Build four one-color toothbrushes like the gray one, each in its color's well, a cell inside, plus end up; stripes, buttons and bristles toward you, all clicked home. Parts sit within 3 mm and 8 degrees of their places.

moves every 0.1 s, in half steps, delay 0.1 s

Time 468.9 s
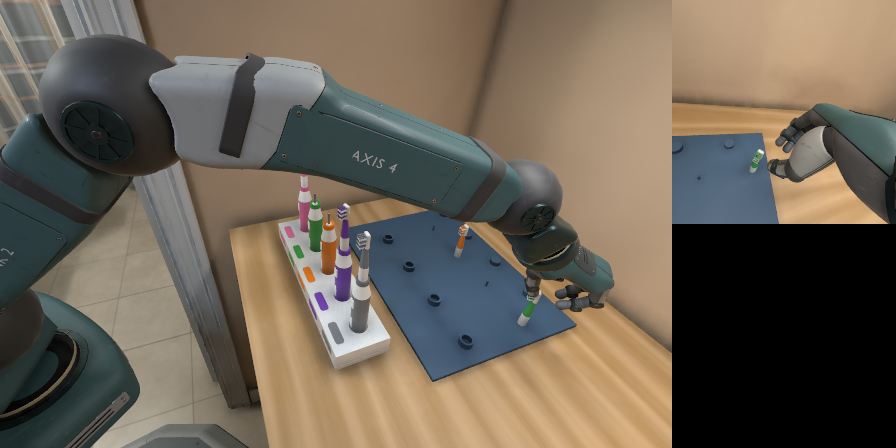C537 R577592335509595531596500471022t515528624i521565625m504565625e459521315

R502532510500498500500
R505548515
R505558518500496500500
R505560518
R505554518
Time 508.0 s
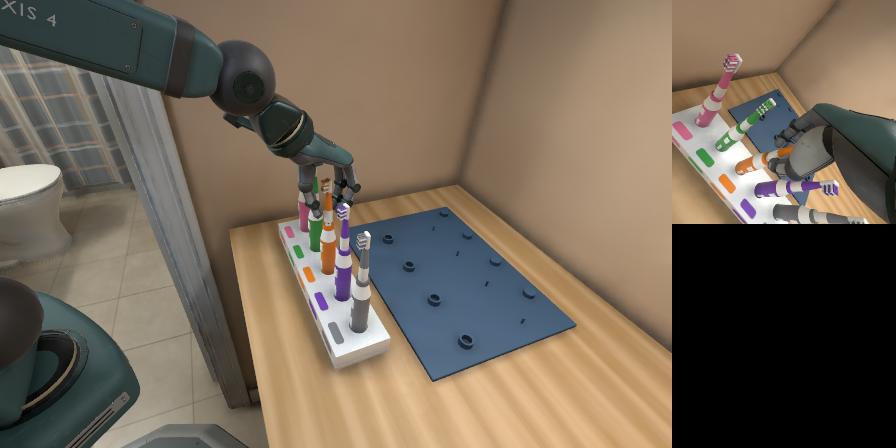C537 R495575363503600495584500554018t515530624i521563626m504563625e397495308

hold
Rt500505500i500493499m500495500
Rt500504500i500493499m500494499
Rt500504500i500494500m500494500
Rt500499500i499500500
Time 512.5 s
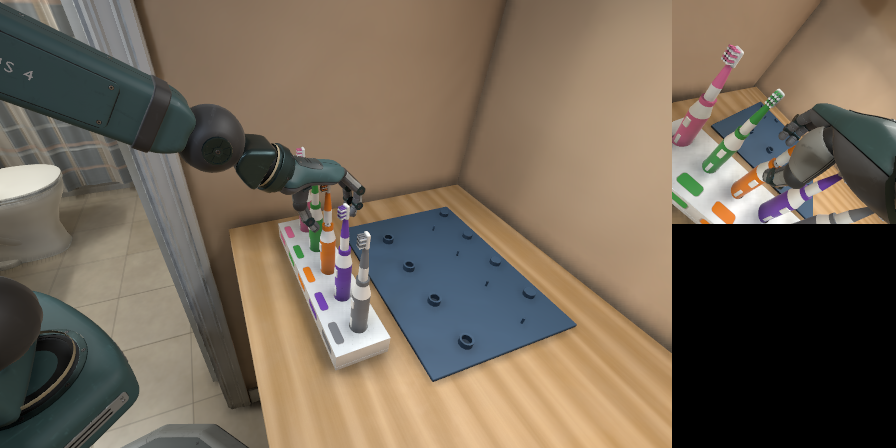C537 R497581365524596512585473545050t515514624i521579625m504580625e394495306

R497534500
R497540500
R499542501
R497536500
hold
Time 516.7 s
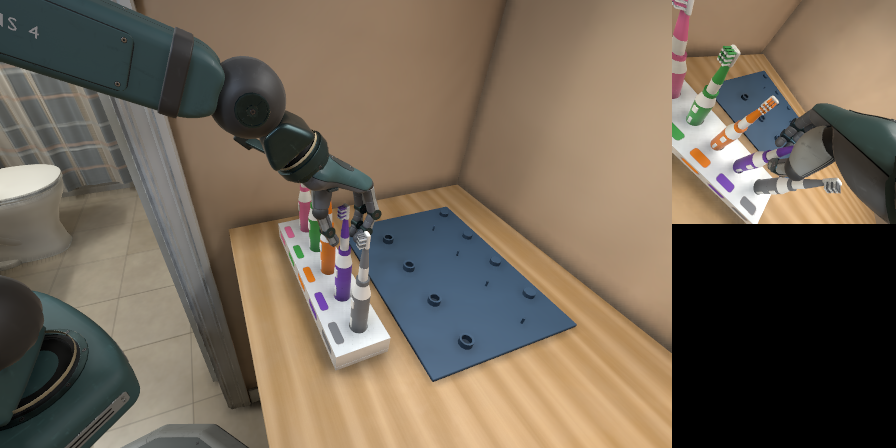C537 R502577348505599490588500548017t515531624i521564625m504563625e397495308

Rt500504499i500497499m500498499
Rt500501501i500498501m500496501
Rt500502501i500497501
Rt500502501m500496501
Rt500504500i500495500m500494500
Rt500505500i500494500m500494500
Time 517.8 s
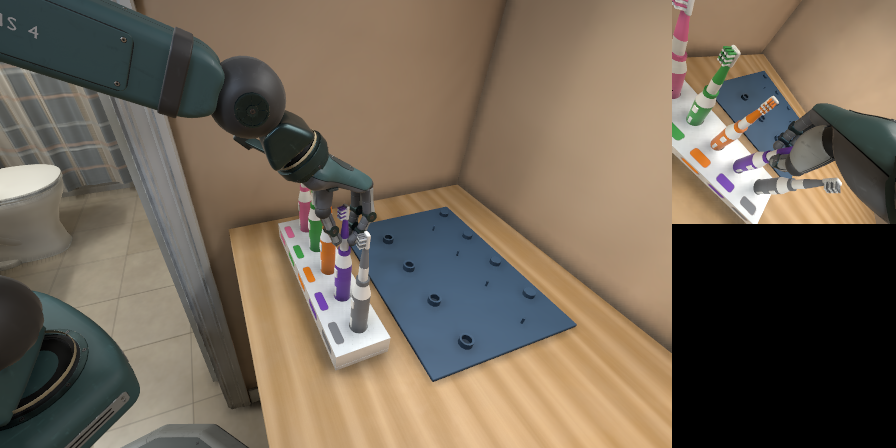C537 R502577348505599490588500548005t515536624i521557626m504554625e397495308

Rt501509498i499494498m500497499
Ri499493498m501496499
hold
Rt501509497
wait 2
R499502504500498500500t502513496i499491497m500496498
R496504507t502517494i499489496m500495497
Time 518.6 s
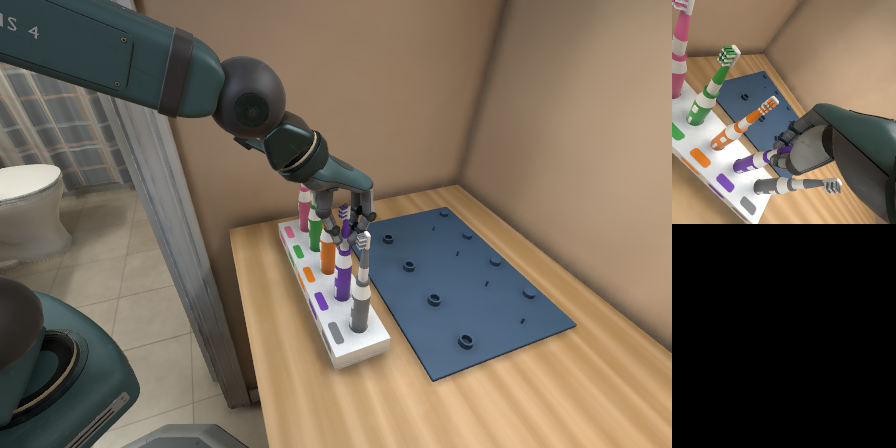C537 R502577348505599490588500548004t515537624i521557626m505554626e397495308

R496504507500498500500i499488496
R496506507500498500500t503518493i499488495m500494497
R498506509t503520492i499486494
R498504509500498500500t503522491i499485494m500493497
R498504509i499484494
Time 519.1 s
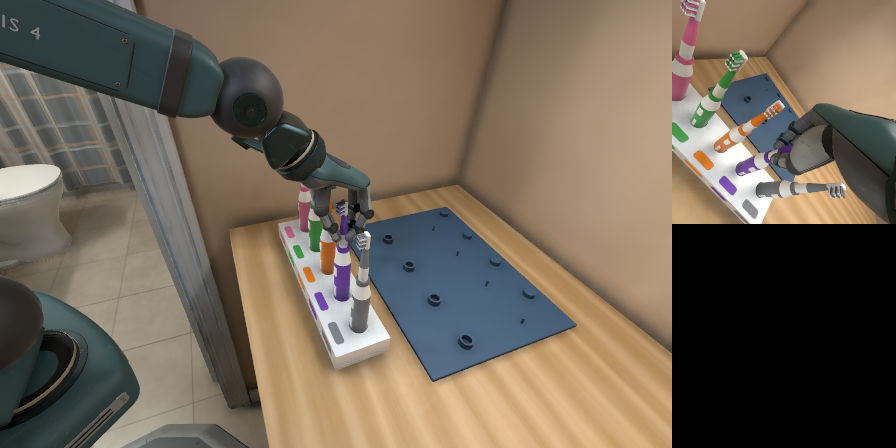C537 R501577350506599490587500549002t515538624i521557625m504553625e397495308

R496504507t503522491m501493497
R498504506503502503500i498484493
R499504501504508504500
R500504500506510505500
R500504500507510504500
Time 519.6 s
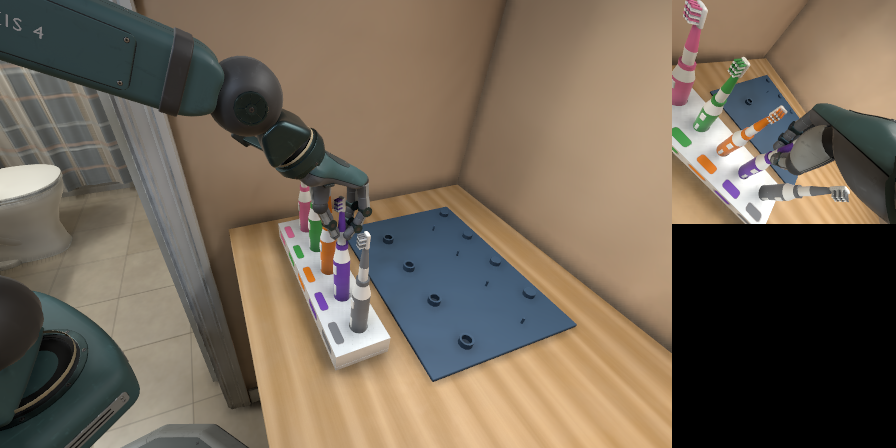C537 R501577351504600493588500547002t515538624i520557626m504553625e397495308

R501504499507512504500
R501504499507512504500
R500506500507510504500
R500506500507510504500
R500506500507512504500
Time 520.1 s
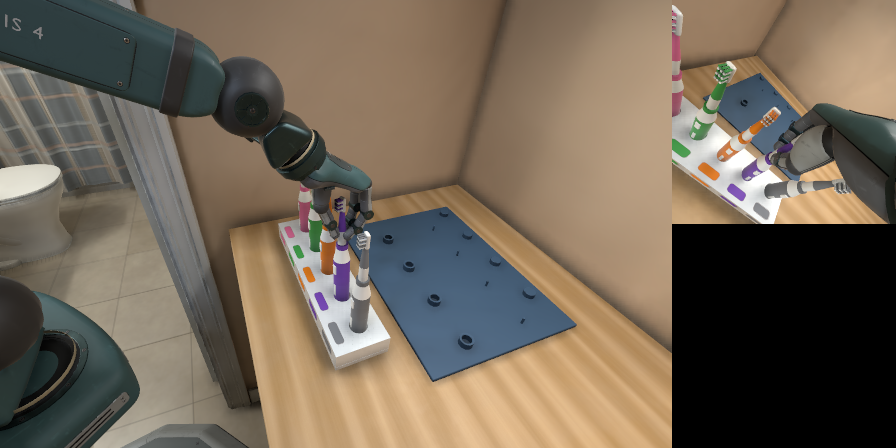C537 R501577351501600498592499538002t515538624i520557625m504553625e397495308

R500506500507512504500
R499506499507512504500
R499506499507512504500
R500506500507512504500
R500506500507512504500
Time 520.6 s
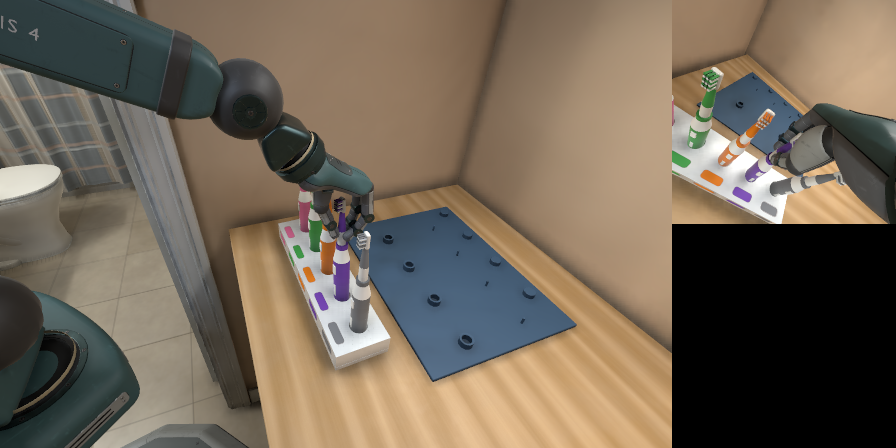C537 R501577351499600505596500529002t515538624i520557625m504554625e397495308

R500506500509512502500
R499506501509512502500
R499506501509512502500
R500506500507510504500
R501506496506508502500
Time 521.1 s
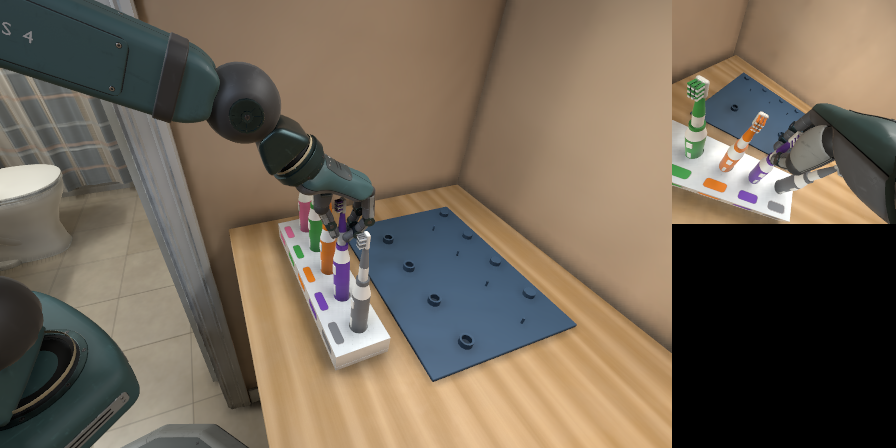C537 R501577351498599512598499519003t515538624i520557626m504554625e396495307

R504506490501506501500
R503504487501506501500
R505500488501506501500
R502500494
R501500499t503520492i500486494m501495498
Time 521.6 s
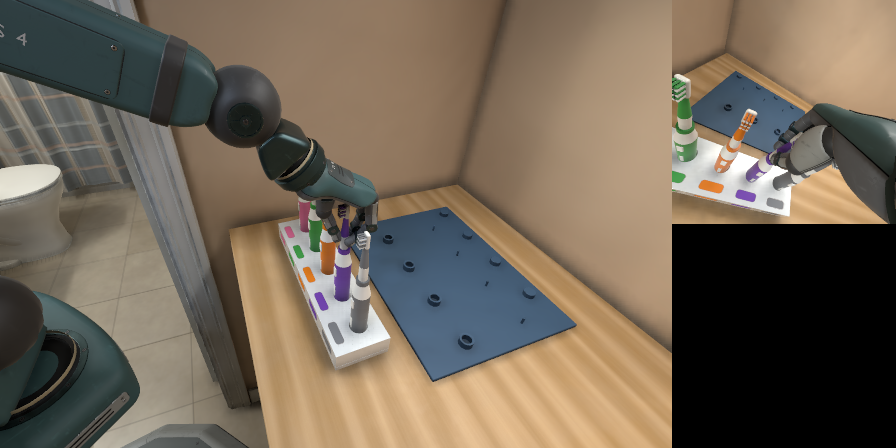C537 R502577348498599513599500514002t515538624i520557626m504553625e396495307

Rt503516494i500488496m500497499
hold
Rt502512496i500491497m500497499
Rt500504499i500497499m501499500
Rt500499500i500501500m501501500
Rt500497500i499503500m500503500
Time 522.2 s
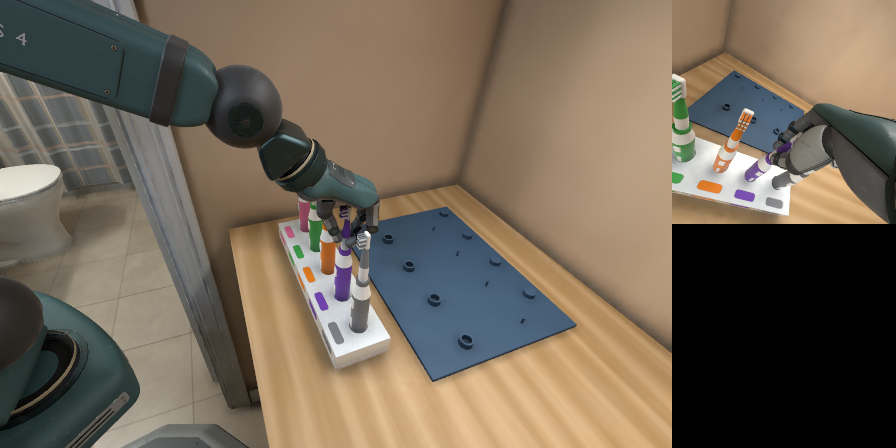C537 R502577348498599514599500513004t515537624i522558626m504554626e396495307

Rt500495500i499505500m500505500
Rt500484500i499515499m500518500
Rt500486500i500513499m500518500
Rt500491500i500508500m500511500
Rt500498500i501501500
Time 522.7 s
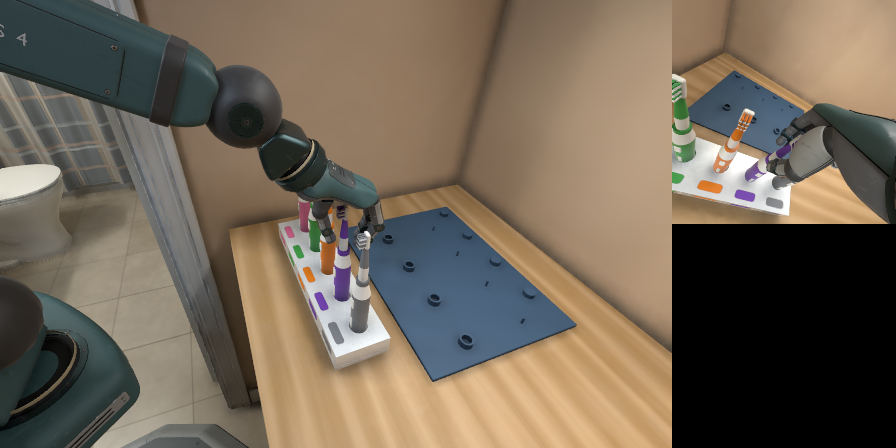C537 R502577348498599514599500513034t515523625i521572625m504571625e396495307

hold
R500496500
R499478499500498500500
R496454499497496500500t500495500i500505500m500505500
R487426497493490499500t500492500i500508500m500508500
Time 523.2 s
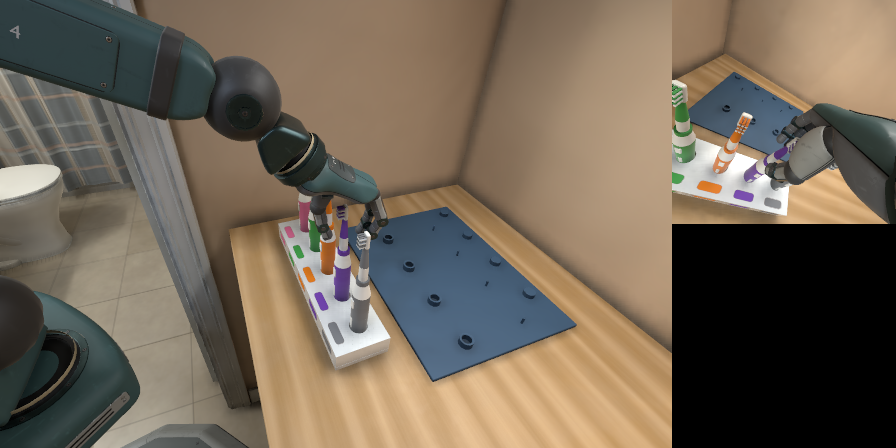C537 R502572348498599513599500515036t515521625i521572626m504573626e394495307

R480408496489482498500
R476400494484478497500
R476402494486478498500
R480420496490486499500
R486442495494492500500
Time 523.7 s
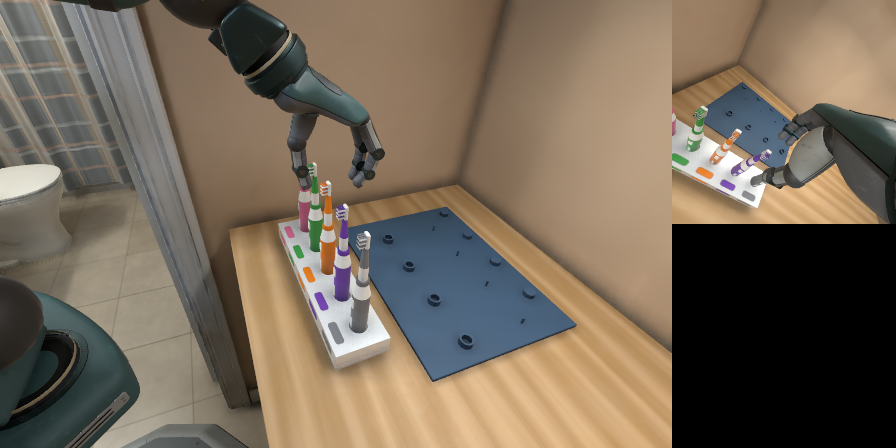C537 R496547345500600501595500531050t515514625i521579625m504580626e386496304

R493470499
hold
R500500500500500500500
hold
R500498500
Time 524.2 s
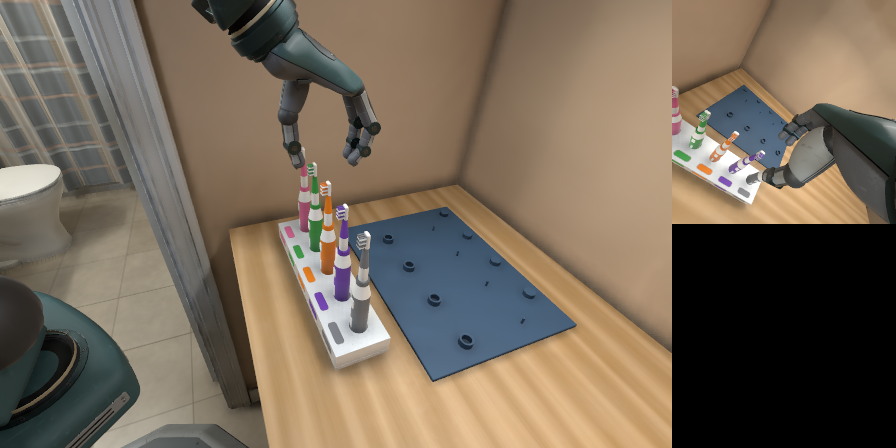C537 R495543345500600500595500532050t515514625i521579625m504580626e385496304

R501488501
R500476500
R500460500
R501450499
R501456499
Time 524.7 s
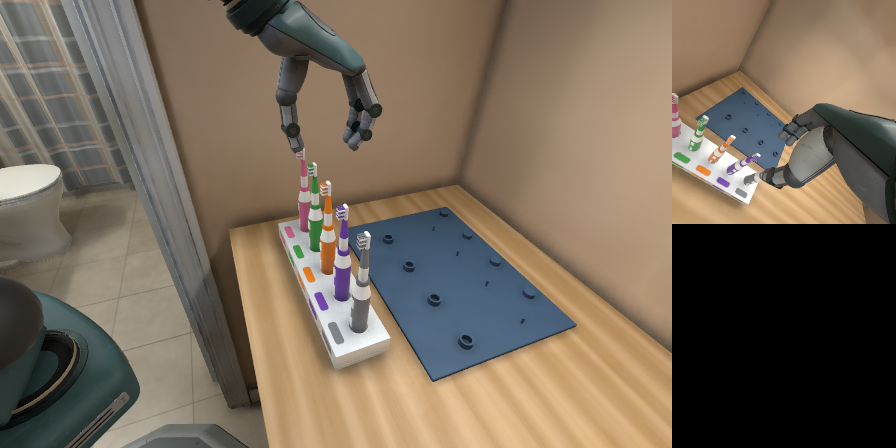C537 R495535345500600500595500532050t515514625i521579625m504580626e386496304

R500468500
R500482500
hold
hold
hold
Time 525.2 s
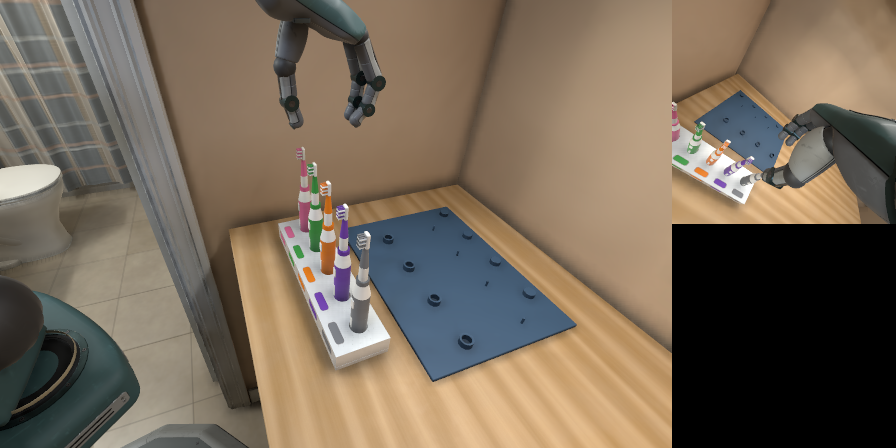C537 R495531345500600500595500532050t515514625i521579625m504580626e387496304

hold
hold
hold
hold
hold
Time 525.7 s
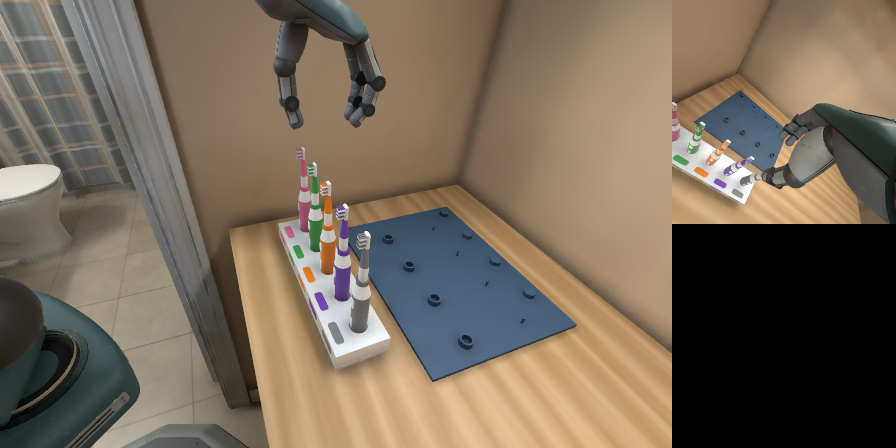C537 R495531345500600500595500532050t515514625i521579625m504580626e387496304

hold
hold
hold
hold
hold
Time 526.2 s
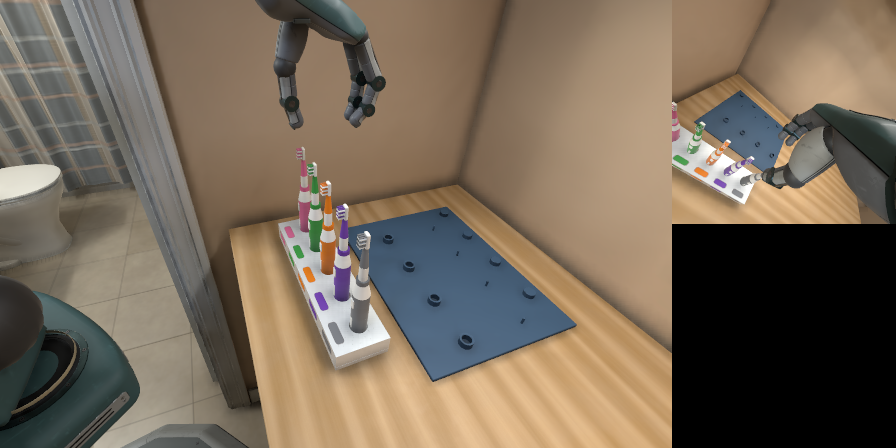C537 R495531345500600500595500532050t515514625i521579625m504580626e387496304

done
